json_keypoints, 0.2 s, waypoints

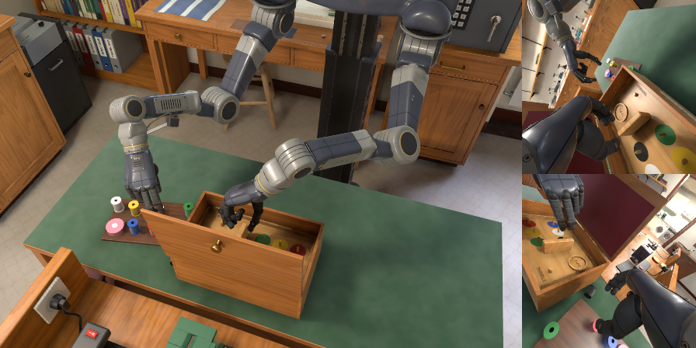R 650 -297 167, -2 11 -99, 85 52 4, 54, tips 15 13 124, 24 81 126, 6 81 126, -10 41 66, -21 39 59. L 650 -57 187, 36 5 -93, -5 100 4, 30, tips 15 -24 124, 24 -70 126, 6 -69 125, -10 -40 66, -22 -39 60. Base. Camera 1179 239 1040, -61 -28 -75, -40 92 -2
{"right": {"points": [652.3, -310.5, 285.9, 618.4, -316.6, 165.2, 681.2, -278.2, 168.1], "thumb": [14.7, 12.6, 124.3], "index": [23.6, 81.0, 125.5], "middle": [6.4, 81.4, 125.6], "ring": [-9.9, 40.7, 66.2], "little": [-21.0, 39.5, 59.3]}, "left": {"points": [607.2, -63.1, 298.5, 648.9, -31.7, 187.5, 651.1, -81.8, 185.6], "thumb": [15.3, -24.3, 124.0], "index": [24.0, -69.6, 125.8], "middle": [6.0, -69.4, 125.4], "ring": [-9.7, -40.1, 65.9], "little": [-21.5, -39.3, 59.6]}, "base": [0.0, 0.0, 0.000]}

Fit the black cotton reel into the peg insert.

{"right": {"points": [661.5, -309.4, 274.8, 627.2, -309.2, 154.0, 692.3, -274.2, 158.3], "thumb": [14.8, 12.3, 124.3], "index": [23.6, 81.2, 125.6], "middle": [6.4, 81.6, 125.6], "ring": [-9.9, 40.6, 66.3], "little": [-20.7, 39.5, 59.4]}, "left": {"points": [610.3, -27.7, 307.2, 648.5, 3.1, 194.9, 650.7, -46.9, 193.1], "thumb": [15.3, -24.4, 124.0], "middle": [5.8, -68.8, 125.1], "ring": [-9.8, -40.1, 66.0], "little": [-21.3, -39.3, 59.6]}}
